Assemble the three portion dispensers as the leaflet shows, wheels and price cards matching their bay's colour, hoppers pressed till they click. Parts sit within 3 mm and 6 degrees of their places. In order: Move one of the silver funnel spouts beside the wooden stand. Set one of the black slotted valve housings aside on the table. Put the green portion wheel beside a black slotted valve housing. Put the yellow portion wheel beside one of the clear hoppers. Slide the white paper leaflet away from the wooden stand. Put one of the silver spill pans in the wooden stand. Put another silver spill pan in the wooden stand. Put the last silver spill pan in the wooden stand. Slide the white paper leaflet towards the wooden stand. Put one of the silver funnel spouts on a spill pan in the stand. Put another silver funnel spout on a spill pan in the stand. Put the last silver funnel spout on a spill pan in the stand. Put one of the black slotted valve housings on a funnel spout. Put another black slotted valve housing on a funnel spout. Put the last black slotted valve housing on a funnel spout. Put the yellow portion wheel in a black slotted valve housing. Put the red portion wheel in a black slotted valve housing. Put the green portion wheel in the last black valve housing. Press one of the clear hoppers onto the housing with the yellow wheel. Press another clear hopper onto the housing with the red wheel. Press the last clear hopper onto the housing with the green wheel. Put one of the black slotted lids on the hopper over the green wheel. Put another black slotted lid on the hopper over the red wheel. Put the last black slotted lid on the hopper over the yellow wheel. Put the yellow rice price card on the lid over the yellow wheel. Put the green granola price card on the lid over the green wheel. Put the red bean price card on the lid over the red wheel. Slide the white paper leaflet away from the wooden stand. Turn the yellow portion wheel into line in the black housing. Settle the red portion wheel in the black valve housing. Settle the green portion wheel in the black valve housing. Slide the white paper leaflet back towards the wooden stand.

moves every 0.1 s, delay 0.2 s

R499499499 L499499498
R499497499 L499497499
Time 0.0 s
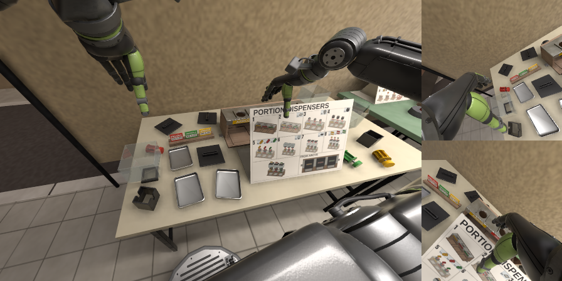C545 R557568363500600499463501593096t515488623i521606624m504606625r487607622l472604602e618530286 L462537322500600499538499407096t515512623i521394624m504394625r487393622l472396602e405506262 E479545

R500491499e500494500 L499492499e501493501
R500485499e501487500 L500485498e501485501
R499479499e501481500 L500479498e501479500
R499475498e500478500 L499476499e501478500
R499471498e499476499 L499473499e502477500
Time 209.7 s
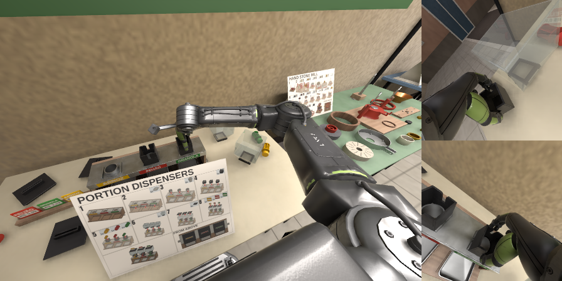C545 R470608357501600502462499592068t515505624i524588625m506589625r490540566l479539560e557560333 L326641217501600501600499503060t515491624i524415626m506415625r490460566l479461559e385548165 E479545

Lt500501500i500505500m500501500
Lt500499500i500501500m500501500
Lt501490500i499503500m500505499r500500499l500500499
Lt501480498i499507499m500509498r500500497l500500497
Lt502475496i499511498m499511497
Lm499511497r500500497
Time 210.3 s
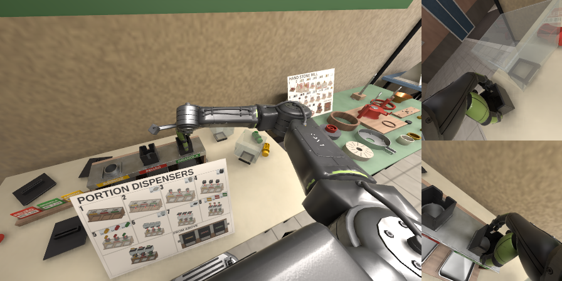C545 R470608357501600502462499592068t515505624i524588625m506589625r490540566l479539560e557560333 L326641217501600501600499503054t515488625i524419626m506419626r490460566l479461559e385548165 E479545

Lt501477496i499513499m500513497r500500497l501499498
R501494500 L502493500l501499498
R501485500 L502484499r500500497l501499498
R505473500 L510477495500502500500i499512498r500500497l500500498
R510463500500501501500 L523474490500505500500
R523465503499504502500 L535475485500508500500r500499497l500500498e529487472
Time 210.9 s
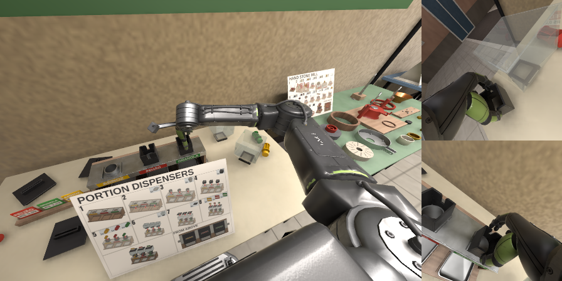C545 R470606357501600502462499592068t515505624i524588625m506589625r490540566l479539560e557559333 L326638217501600501600499504051t515486625i524420626m507420625r490460561l479460555e386547164 E479545

R540475508499507503500 L544480482500510500500
R551484511499509503500e543493492 L549482487500512500500
R554488512499509503500e545495488 L551482497500514500500r500499499l500499499
R553489512498509503500e544498485 L545482513500514500500
R552490512498509503500e543498482 L536483530500514500500
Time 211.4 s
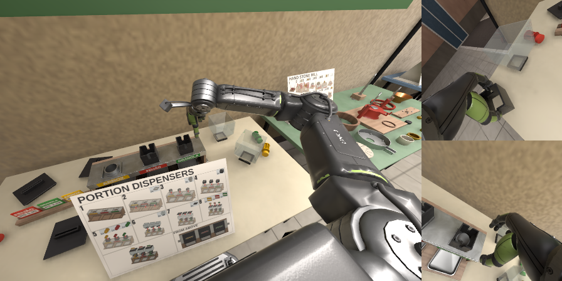C545 R488590361497600501473498596068t515505624i524588625m506589625r490540566l479539560e576553330 L347626210500600500599500485050t515486625i524421625m507421625r490459557l479460552e406537148 E479545

R553493512499509503500e542499479 L527484542500513499500r499499499l500499499
R553497512499509503500e540501477 L522485548500512499500
R553501512498510503500e537502475 L520486550500511500500
R553503512498509503500e535501474 L520486549500511500500
R554506512499509503500 L520485550501512499500
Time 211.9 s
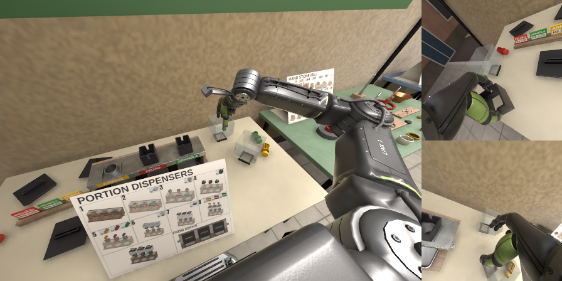C545 R516587368490600500490499599068t515505624i524588625m506589625r490540566l479539560e598553317 L364617230500600500592500461050t515486625i524421625m507421625r490458556l478458551e400537152 E479545

R552510512499510504500 L519485549501511500500
R551514511499510504500 L519485549500511500500
R551518511498509503500 L519485549500511500500
R550519511498509503500 L519485549500511500500
R549520511499509503500 L519486549500512500500
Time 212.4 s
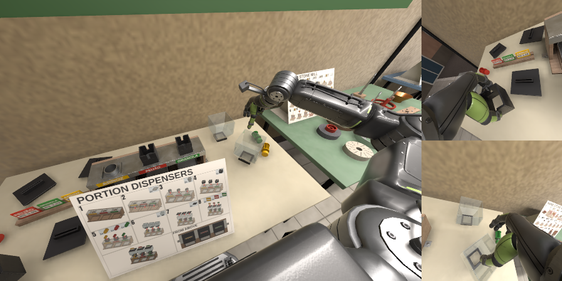C545 R542591374484599499506502600068t515505624i524588625m506589625r490540566l479539560e611554305 L374610254500600500583500444050t515486625i524421625m507421625r490458556l478458551e385543165 E479545

R549521510499509503500 L519486549500512500500
R549521510499510503500 L519485549501511500500
R542527509499510503500 L519485548501511500500
R530538506499510504500 L519485548500511500500
R517546503499509503500 L519485549500511500500e494508555
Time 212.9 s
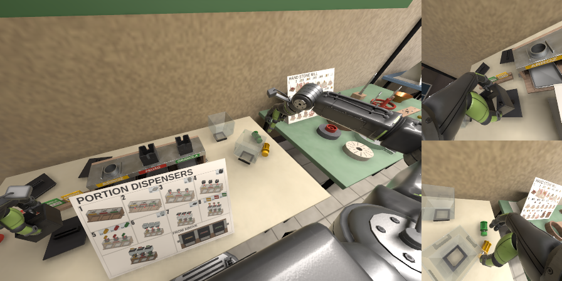C545 R569603380478598499523506597068t515505624i524588625m506589625r490540566l479539560e619554293 L384602281500600500569500427050t515486625i524421625m507421625r490458556l478458551e371553191 E479545

R507548501500506502500 L519485549501511500500e498504552
R501543500500503501500 L519486548501511500500e502501551
R499533499 L518486547500511500500e505501549
R499521498 L518491545500511500500
R500512499 L517502541501510500500
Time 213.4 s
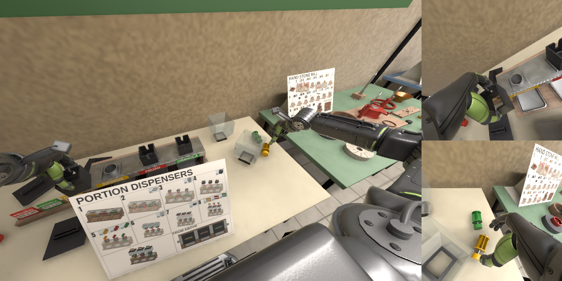C545 R578627382473596501535509593068t515505624i524588625m506589625r490540566l479539560e618556293 L394595308500600500552499414050t515486625i524421625m507421625r490458556l478458551e369557220 E479545

R500506499 L512513531501508500500
L505521515501504500500
R499498498 L501520504
L499514499
L499506498
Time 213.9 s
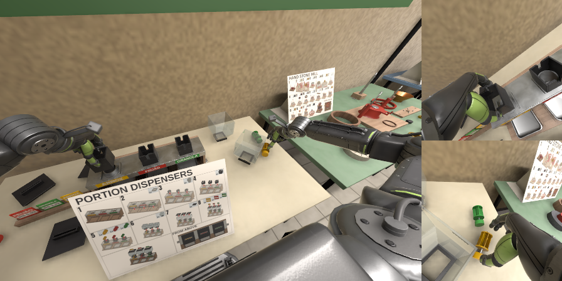C545 R577634381473596501535509593068t515505624i524588625m506589625r490540566l479539560e617558294 L402598327500600499537499407050t515486625i524421625m507421625r490458556l478458551e372561237 E479545

L500502498
hold
hold
hold
hold
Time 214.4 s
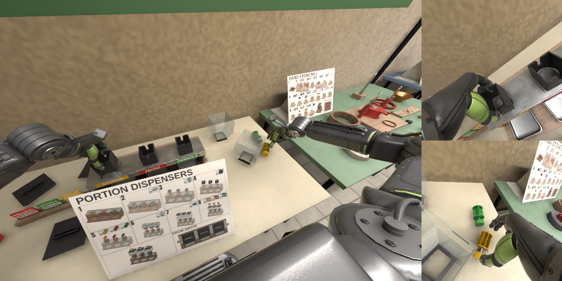C545 R577634381473596501535509593068t515505624i524588625m506589625r490540566l479539560e617558295 L402602327500600500537500407050t515486625i524421625m507421625r490458556l478458551e373563237 E479545

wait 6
R498498499 L498500498
L497500497
hold
R499498498
L500499499i500511499m499512498r500499500
hold
